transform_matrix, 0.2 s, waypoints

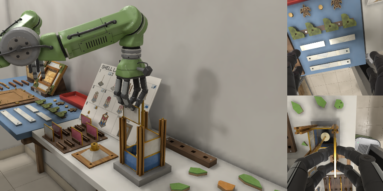R 536 -294 254, 0 0 -100, -98 -21 0, 0, tips 18 -7 146, 18 8 146, -18 7 146, -18 -8 146. L 359 401 224, 0 0 -100, 0 -100 0, 126, tips 18 74 147, 18 -74 147, -18 -74 147, -18 74 147. Base. Camera 158 -1080 561, 45 84 -30, 88 -47 1
right matrix: 0.210 -0.978 -0.004 0.536 -0.978 -0.210 0.003 -0.294 -0.004 0.004 -1.000 0.254; gripper: 0.000; thumb: 0.018 -0.007 0.146; index: 0.018 0.008 0.146; middle: -0.018 0.007 0.146; ring: -0.018 -0.008 0.146
left matrix: 1.000 0.000 -0.002 0.359 0.000 -1.000 0.000 0.401 -0.002 0.000 -1.000 0.224; gripper: 0.126; thumb: 0.018 0.074 0.147; index: 0.018 -0.074 0.147; middle: -0.018 -0.074 0.147; ring: -0.018 0.074 0.147
base: 0.000 0.000 0.000

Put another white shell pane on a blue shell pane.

right matrix: 0.210 -0.978 -0.004 0.536 -0.978 -0.210 0.003 -0.294 -0.004 0.004 -1.000 0.252; thumb: 0.018 0.001 0.142; index: 0.018 -0.005 0.140; middle: -0.018 -0.006 0.140; ring: -0.018 0.005 0.140
